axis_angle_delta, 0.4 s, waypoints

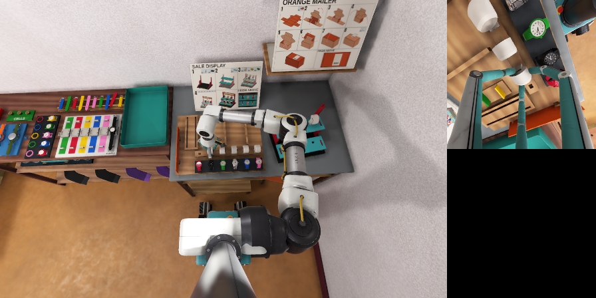R 446 64 71, 0 0 -100, -53 85 0, 34, tips 0 -22 199, 21 12 199, -21 13 199. Base. Camera 36 -6 1155, 36 0 -93, -2 -100 0

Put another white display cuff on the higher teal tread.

position: 0.7 -0.9 5.2; rotation: 0.00 0.00 1.00 15.4; gripper: 2.0; thumb: 0.0 1.1 -0.3; index: -1.3 -0.7 -0.4; middle: 1.4 -0.9 -0.5
base: 0.0 0.0 0.0
